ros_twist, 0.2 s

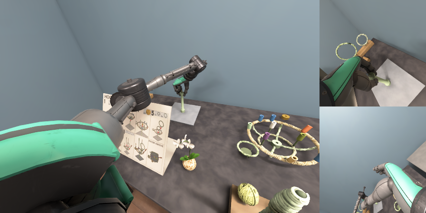R 472 -224 535, 12 99 4, 99 -12 -5, 96, tips 15 -12 123, 21 106 124, 4 106 125, -13 107 122, -28 104 102. L 637 473 155, 0 0 -100, 6 -100 0, 8, tips 16 -33 124, 22 -54 123, 6 -58 124, -10 -40 58, -21 -40 53. Base. Head 48 28. Camera 152 67 521, 48 66 -57, 73 -67 -15

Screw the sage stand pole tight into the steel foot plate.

right_twist: {linear: {x: 0.000, y: 0.000, z: 0.000}, angular: {x: 0.00, y: 0.00, z: 0.00}}
right_gripper: {position: 0.096}
right_thumb: {thumb_x: 0.000, thumb_y: 0.000, thumb_z: 0.000}
right_index: {index_x: 0.000, index_y: 0.000, index_z: 0.000}
right_middle: {middle_x: 0.000, middle_y: 0.000, middle_z: 0.000}
right_ring: {ring_x: 0.000, ring_y: 0.000, ring_z: 0.000}
right_little: {little_x: 0.000, little_y: 0.000, little_z: 0.000}
left_twist: {linear: {x: 0.004, y: -0.005, z: -0.001}, angular: {x: -0.01, y: -0.02, z: -1.58}}
left_gripper: {position: 0.000}
left_thumb: {thumb_x: 0.000, thumb_y: 0.000, thumb_z: 0.000}
left_index: {index_x: 0.000, index_y: 0.000, index_z: 0.000}
left_middle: {middle_x: 0.000, middle_y: 0.000, middle_z: 0.000}
left_ring: {ring_x: 0.000, ring_y: 0.000, ring_z: 0.000}
left_little: {little_x: 0.000, little_y: 0.000, little_z: 0.000}
cmd_vel: {linear: {x: 0.000, y: 0.001}, angular: {z: 0.00}}
head: {pan: 0.00, tilt: 0.00}
